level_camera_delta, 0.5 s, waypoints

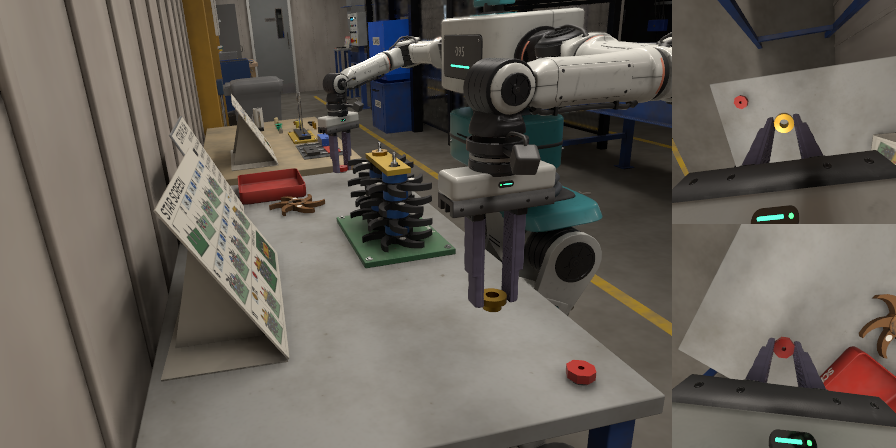R -14 415 1629, 0 100 0, -77 0 -63, 34. L 176 335 606, 0 100 -1, -98 0 -20, 35. Base. Camera 1272, -3 35 94, 100 8 0

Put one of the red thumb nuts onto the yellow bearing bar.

R500500500500500500490 L489415578501501500465 B500500500
